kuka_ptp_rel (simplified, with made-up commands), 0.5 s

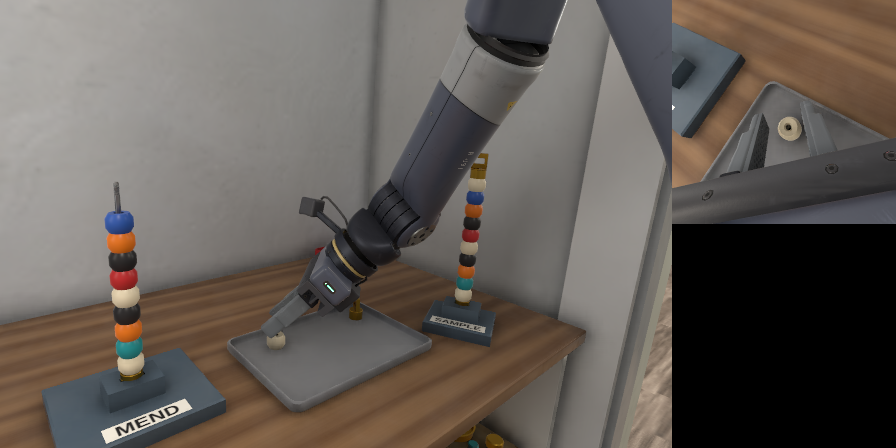R joints 12 47 95 74 41 57, 581 30 47, 45 55 -71, 77 -63 1, 35. Torso joints 441. Base. Camera 104 268 314, 80 -55 -24, -56 -83 4

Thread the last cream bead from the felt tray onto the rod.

PTP_REL {A1 0.03, A2 1.14, A3 0.01, A4 1.26, A5 -0.29, A6 -1.70}
